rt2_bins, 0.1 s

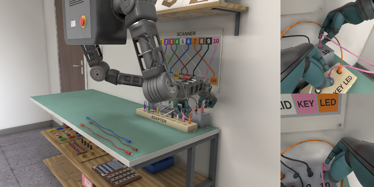R 536 -194 115, 19 55 -82, 94 -33 0, 11, tips 15 28 124, 16 65 126, 6 44 71, -10 40 64. L 439 -136 75, -24 -52 -82, -91 42 0, 12, tips 15 -28 124, 15 -65 125, 6 -43 73, -10 -40 66. Base. Camera -510 -971 444, 60 77 -20, 79 -61 0

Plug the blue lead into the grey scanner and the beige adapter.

0 122 125 135 128 128 128 221 128 128 128 128 127 128 128 128 128 128 128 128 125 136 137 128 128 128 222 128 128 128 128 128 128 128 128 128 128 128 128 128 128 128
